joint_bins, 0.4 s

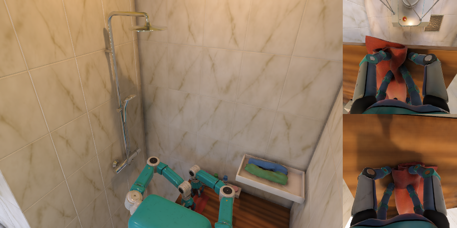R joints 95 14 -75 68 -92 96 27, 480 13 23, 0 -15 -99, -70 -70 10, 51, tips 0 -33 123, 33 0 123, 0 32 125, -27 0 128. L joints 93 33 -78 122 -94 75 -117, 311 7 23, 2 -18 -98, -70 70 -14, 50, tips 0 33 123, 32 0 123, 0 -31 125, -7 0 123. Torso joints 331. Base. Camera -615 -357 1357, 77 42 -49, 47 -88 0

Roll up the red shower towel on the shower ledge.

128 128 128 128 128 128 128 96 128 128 128 128 128 128 128 125 129 135 128 127 128 128 128 128 128 128 128 94 128 128 128 128 128 128 128 126 129 128 128 128 128 128 128 128
